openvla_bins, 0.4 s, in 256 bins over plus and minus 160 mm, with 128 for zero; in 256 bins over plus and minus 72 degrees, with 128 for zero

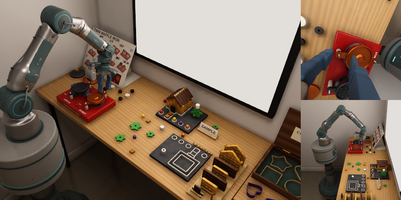R -296 -61 1685, -19 88 43, -63 23 -74, 48. Base. Camera 1139, 0 -77 -63

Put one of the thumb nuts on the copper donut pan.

188 119 142 143 96 94 94 128 128 128
